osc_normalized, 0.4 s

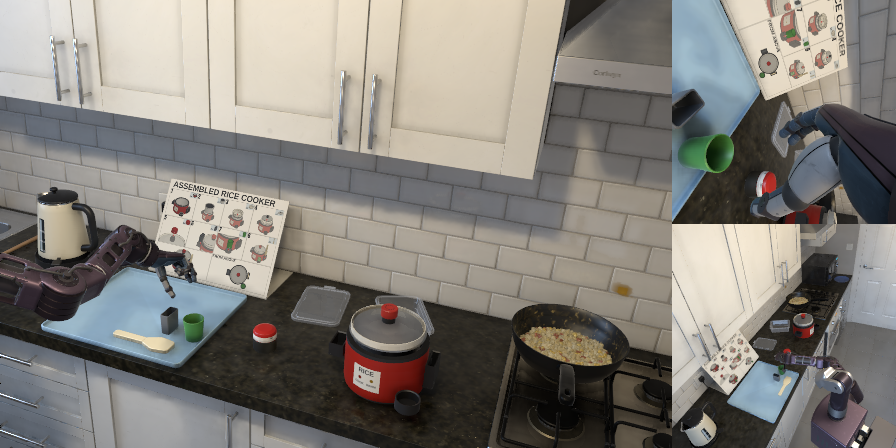R 638 -305 170, 17 -51 -84, 98 20 7, 68, tips 13 -1 104, 20 79 106, 6 79 106, -8 34 56, -18 33 50. Base. Camera -334 -1437 991, 76 52 -40, 58 -81 5

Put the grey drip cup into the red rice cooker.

[0.000, 0.174, -0.065, -0.011, -0.008, 0.021, -0.68, 0.000, 0.000, 0.000, 0.000, 0.000, 0.000, 0.000, 0.000, 0.000, 0.000, 0.000, 0.000, 0.000, 0.000, 0.000, 0.000, 0.000, 0.000]
